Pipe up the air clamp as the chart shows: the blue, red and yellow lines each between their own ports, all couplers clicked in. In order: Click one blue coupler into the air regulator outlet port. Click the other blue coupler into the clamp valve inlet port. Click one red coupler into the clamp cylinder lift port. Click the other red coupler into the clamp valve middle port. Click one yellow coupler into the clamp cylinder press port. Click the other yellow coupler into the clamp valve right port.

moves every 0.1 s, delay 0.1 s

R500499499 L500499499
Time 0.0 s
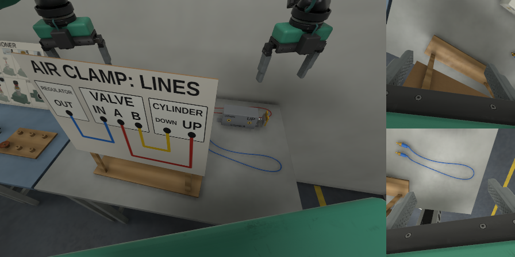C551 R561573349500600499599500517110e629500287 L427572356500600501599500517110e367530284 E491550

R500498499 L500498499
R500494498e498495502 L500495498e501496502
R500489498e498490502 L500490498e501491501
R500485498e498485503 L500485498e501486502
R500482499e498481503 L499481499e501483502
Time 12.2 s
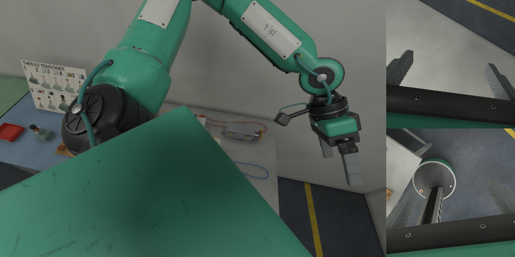C556 R635571225499600499555500417110e606498138 L583600284532571437533554577110e498532377 E557556

L462533522526518507500e505497498
L467527526525516506500e505497497
L472521528523514505500e505496497
L476516527521511505500e505496497
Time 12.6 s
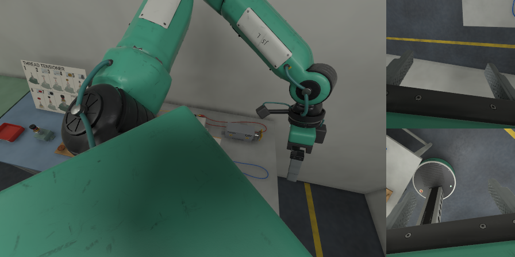C556 R635571225499600499555500417110e606498138 L568614295511592463550527582110e500530376 E557556

L481511526519509504500e505497497
L485508523516508503500e504498498
L488505520514507502500e504499498
L491503517511505502500
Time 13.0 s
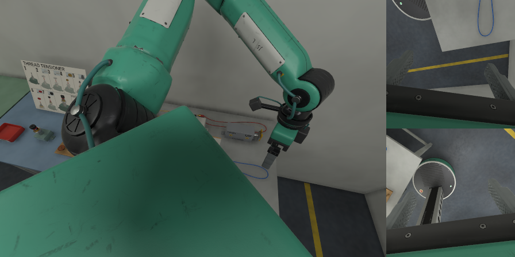C556 R635571225499600499555500417110e606498138 L561619306502599488561508579110e501529375 E557556

L493501513509503501500
L495500509506502501500
L497500504
L498500501501501500500
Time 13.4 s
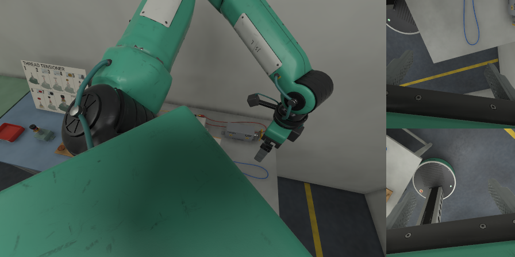C556 R635571225499600499555500417110e606498138 L559620311500600499564501577110e501527374 E557556

hold
hold
L499499499
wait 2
L498498499
hold
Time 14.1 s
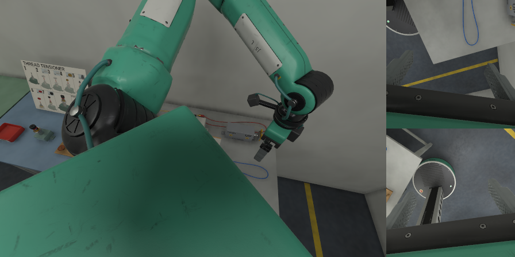C556 R635571225499600499555500417110e606498138 L559620311500600500565500576110e501527374 E557556

L498499499
hold
hold
L493512505501498501489
L487527512501497501469
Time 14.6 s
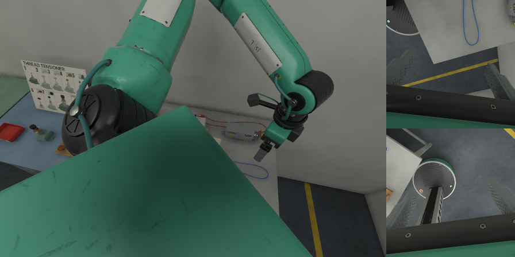C556 R635571225499600499555500417110e606498138 L558619311500600500565500576110e501527374 E557556

L481540518501496501500
L477547522501496502475e485542515
L475551523502495502500e479556517
L475552524502494502472e476553514
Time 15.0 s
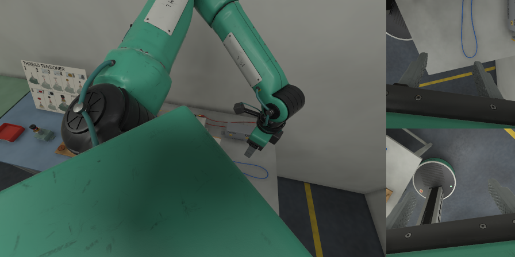C556 R635571225499600499555500417110e606498138 L552635318497600501561501580058e497538379 E557556

L475552523502495502500e474550510
Re502501503 L476551522502495502500e475544506
L476552523502495502500e474540504
L476552523502495502500e479534501
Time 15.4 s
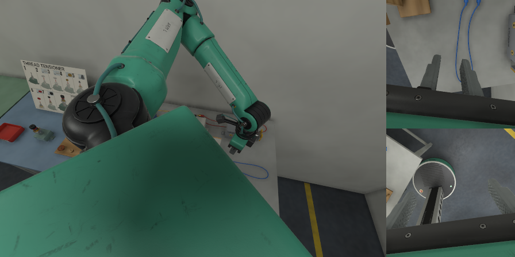C556 R635571225499600499555500417110e606498137 L541659328493600504554501584030e486560383 E557556

L476552523502495502500e479534499
L476551523502495502500e481531498
L475551523502495502500
L477549521501495502500
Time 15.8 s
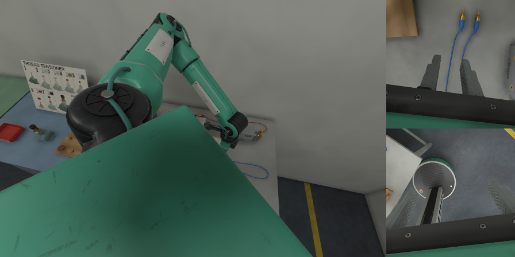C556 R635571225499600499555500417110e606498138 L531682339489599505547500588030e477575383 E557556

L481540517501496502500
L486530513501497501500
L492516507
hold
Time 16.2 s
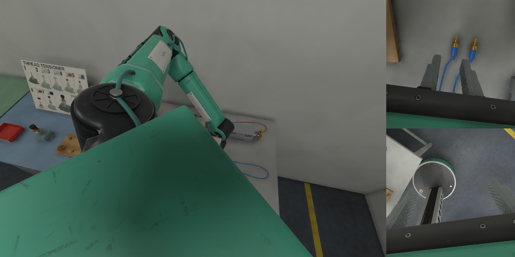C556 R635571225499600499555500417110e606498138 L523700347486599506542500591030e474583382 E557556

hold
hold
L500499499
hold
hold
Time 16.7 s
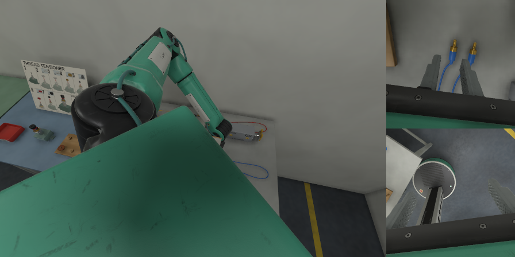C556 R635571225499600499555500417110e606498138 L523701347486599506541500591030e474583382 E557556

L501499499
hold
hold
hold
L500513502500499500500
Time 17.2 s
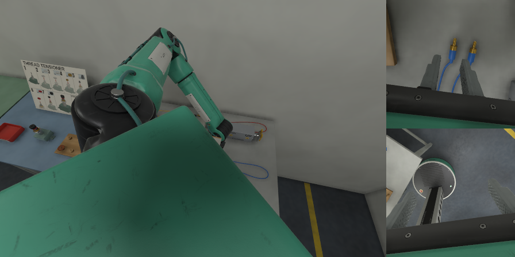C556 R635571225499600499555500417110e606498138 L523701347486599506541500591030e474583382 E557556

L501526504500498501500
L500529502e516516494
L500524501e514513495
L499514500
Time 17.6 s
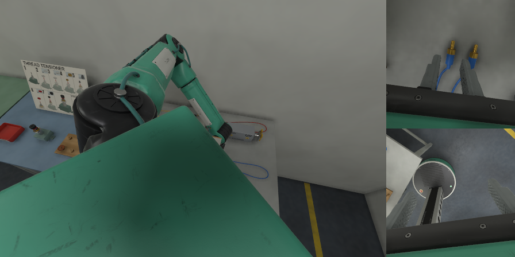C556 R635571225499600499555500417110e606498138 L524710348485599506540501592030e478588380 E557556

L499504499501500499500
hold
L499499499
hold
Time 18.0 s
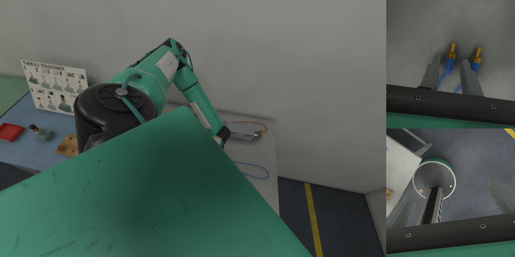C556 R635571225499600499555500417110e606498138 L523714348485599507540500592030e480590379 E557556

L500501500
L500503500
L499504499
L499504499
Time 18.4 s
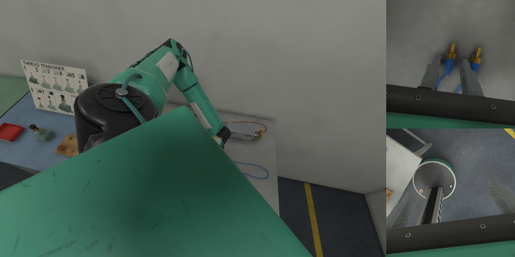C556 R635571225499600499555500417110e606498138 L524715348485599507540500592030e480591379 E557556

L499504500
L499499499
hold
hold
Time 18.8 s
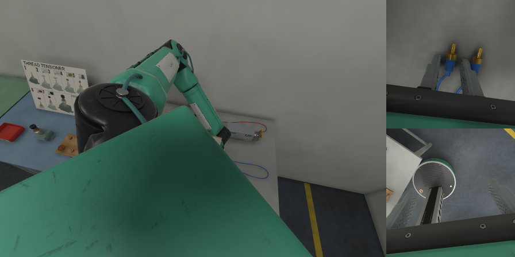C556 R635571225499600499555500417110e607498138 L524715349486599507540500592030e480591379 E557556

hold
hold
hold
L499499500500500500470
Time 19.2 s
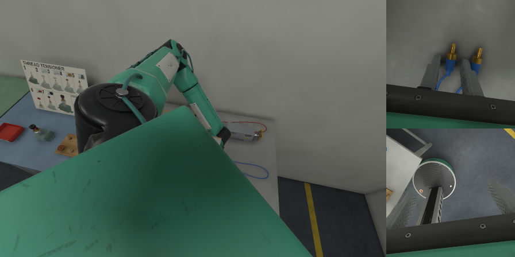C556 R635571225499600499555500417110e606498138 L524715348485599507540500592030e480591379 E557556

L500499500
hold
hold
hold
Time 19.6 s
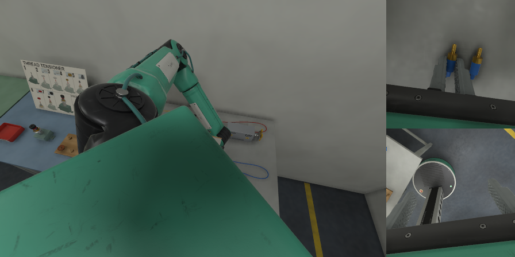C556 R635571225499600499555500417110e606498138 L524715348485599506540500592013e480591379 E557556

hold
hold
hold
L498499500
hold
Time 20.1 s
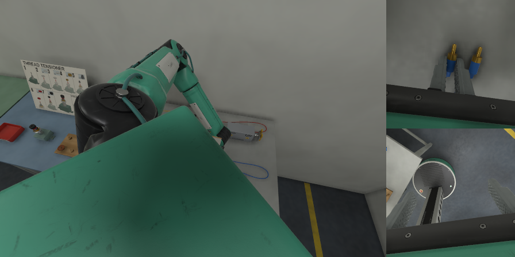C556 R635571225499600499555500417110e606498138 L524715348485599507540500592013e480591379 E557556

hold
hold
hold
hold
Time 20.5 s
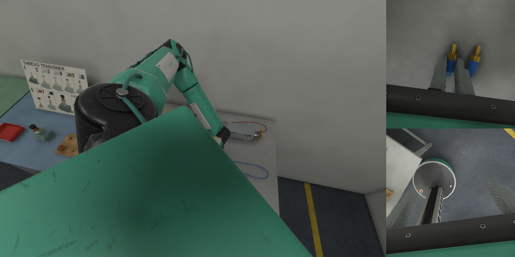C556 R635571225499600499555500417110e606498138 L523715349485599507540500592013e480591379 E557556

hold
hold
hold
hold
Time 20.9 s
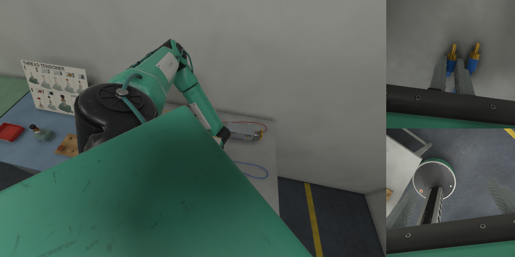C556 R635571225499600499555500417110e606498138 L523715349485599507540500592013e480591379 E557556

hold
hold
hold
hold
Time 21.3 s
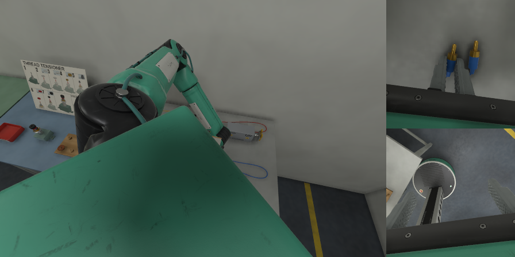C556 R635571225499600499555500417110e606498138 L523715349485599507540500592013e480591379 E557556

hold
hold
hold
hold
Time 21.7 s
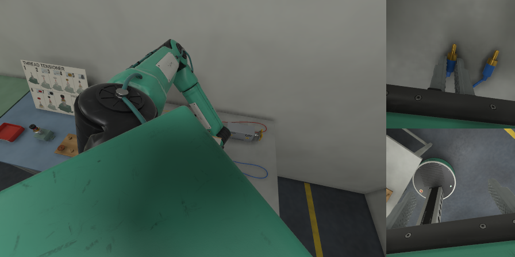C556 R635571225499600499555500417110e606498138 L523715349485599507540500592013e480591379 E557556

L496486500500501500500e486497502
L491471502499503500500e474489505
L477465508499509500500
L463466512498515501500
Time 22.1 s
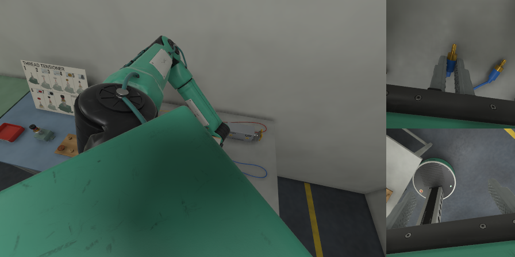C556 R635571225499600499555500417110e606498138 L521707349486599506543501590013e473589380 E557556

L453473515498519502500e447477502
L448481518498521502500e443480497
L445489519498522502500e445481493
L445493519498523502500e447483489
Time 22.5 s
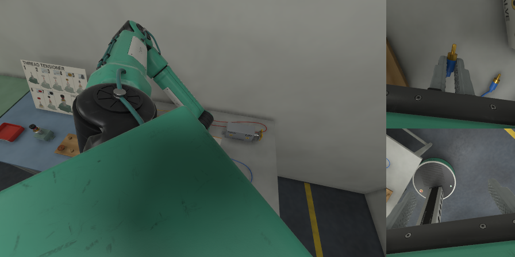C556 R635571225499600499555500417110e606498138 L500697357486599508567504574013e452578381 E557556

L445497519498523502500
L445498519498523502500
L445499519499523503500
L445499519499523503500
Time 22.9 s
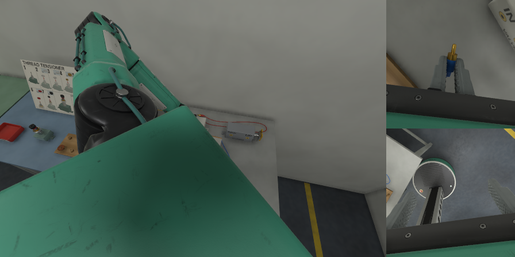C556 R635571225499600499555500417110e607498138 L477696365485598510588509546013e430570375 E557556

L445499519499523503500
L444500519500522503500
L445503518500522503500
L445506519500523503500
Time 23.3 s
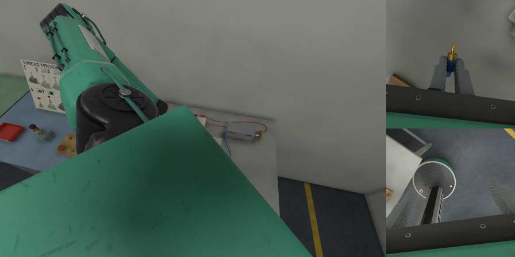C556 R635571225499600499555500417110e607498138 L453696374485598514598513514013e416562368 E557556

L449509520500522503500
L455513520501519502500e501497500
L469516518501513502500e508505507
L484515515500508501500e511510508
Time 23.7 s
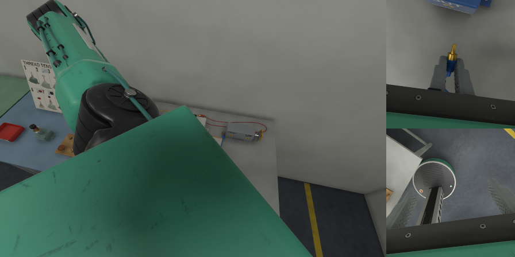C556 R635571225499600499555500417110e607498138 L432702383486597518597517484013e412559365 E557556

L495509509
hold
hold
hold
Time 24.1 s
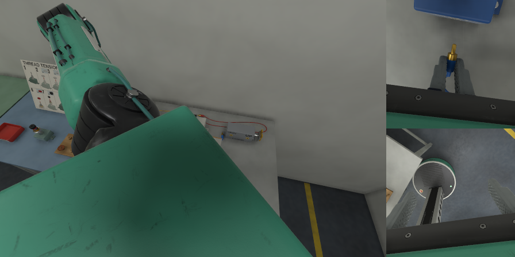C556 R635571225499600499555500417110e607498138 L429706386486597519596518479013e414562367 E557556

hold
hold
hold
hold
